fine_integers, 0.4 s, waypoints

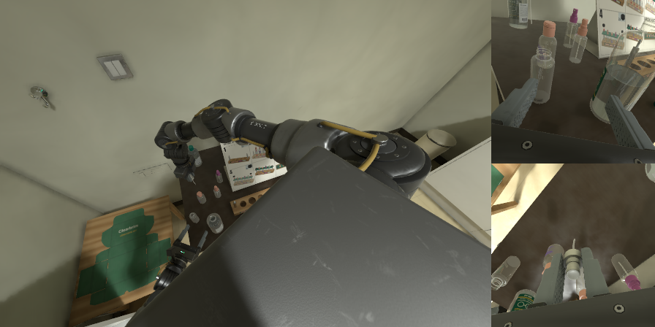R 599 -148 152, 0 0 -100, 56 -83 0, 21. L 396 -17 63, 46 -86 -22, -88 -48 0, 83. Base. Head -44 54. Camera 102 -50 863, 42 -41 -81, -70 -72 0
59932,-14786,15232,30025,9170,-63,2136,39634,-1715,6260,17655,-10527,14082,8253,0,0,0,-7705,9497

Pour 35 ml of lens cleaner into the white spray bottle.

59920,-14790,15230,30021,9211,-60,1245,33798,-4769,7717,17656,-10520,14093,8253,-6,0,1,-7682,9490
